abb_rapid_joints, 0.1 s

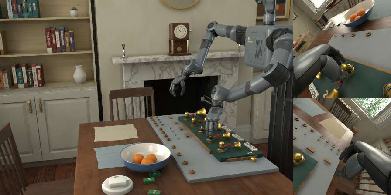R joints 77 91 -124 119 8 -27 101, 505 -322 181, -1 0 -100, 100 4 -1, 31, tips 17 23 123, 26 71 125, 6 71 124, -13 40 67. L joints 42 53 -87 113 22 -92 139, 466 205 88, 0 0 -100, -56 -83 1, 31, tips 16 -23 124, 26 -71 125, 6 -71 125, -13 -40 66. Torso joints 763. Base. Camera 1011 1602 654, -14 -96 -24, -99 15 -3
T_ROB_R: MoveAbsJ [77.1,91.1,-123.9,118.8,8.0,-26.5,101.5], vmax, fine, tool0;
T_ROB_R: g_MoveTo 31.1;
T_ROB_R: Set_thumb [17.1,23.2,123.3];
T_ROB_R: Set_index [25.7,70.8,124.6];
T_ROB_R: Set_middle [5.6,70.7,124.4];
T_ROB_R: Set_ring [-13.1,40.3,66.8];
T_ROB_L: MoveAbsJ [41.6,53.4,-86.9,112.6,21.9,-91.9,139.0], vmax, fine, tool0;
T_ROB_L: g_MoveTo 31.2;
T_ROB_L: Set_thumb [16.4,-23.3,123.7];
T_ROB_L: Set_index [25.7,-71.1,125.2];
T_ROB_L: Set_middle [5.6,-70.8,125.1];
T_ROB_L: Set_ring [-13.1,-40.5,66.4];
Set_torso [762.9];
Set_base [0.0,0.0,0.0];

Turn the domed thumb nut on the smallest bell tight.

T_ROB_R: MoveAbsJ [77.1,91.1,-123.9,118.9,8.0,-26.5,101.5], vmax, fine, tool0;
T_ROB_R: g_MoveTo 31.0;
T_ROB_R: Set_thumb [17.0,22.9,123.3];
T_ROB_R: Set_index [25.7,71.1,124.4];
T_ROB_R: Set_ring [-13.2,40.2,66.6];
T_ROB_L: MoveAbsJ [40.9,50.8,-84.8,110.7,25.1,-96.5,143.8], vmax, fine, tool0;
T_ROB_L: Set_thumb [16.2,-22.9,123.7];
T_ROB_L: Set_index [26.2,-71.4,125.2];
T_ROB_L: Set_ring [-13.3,-40.4,65.7];
Set_base [0.1,0.0,0.0];
